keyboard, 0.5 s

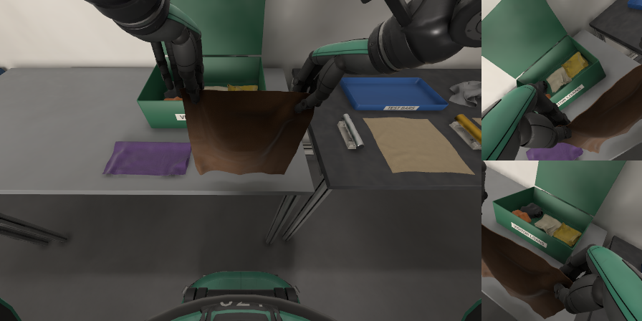R 109 215 282, -34 94 -7, -19 0 98, 0, tips 16 45 121, 21 59 124, 4 57 124, -13 55 121, -28 57 109. L -77 182 279, 3 100 -2, -6 -2 -100, 0, tips 14 -39 126, 20 -51 126, 5 -49 125, -13 -47 122, -27 -48 109. Base. Head 0 46. Camera 475, 0 80 59, 100 0 0

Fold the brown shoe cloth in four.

R> d2 r8 s10 i2 e2 l14 L> a5 f12 s5 i1 e5 l1
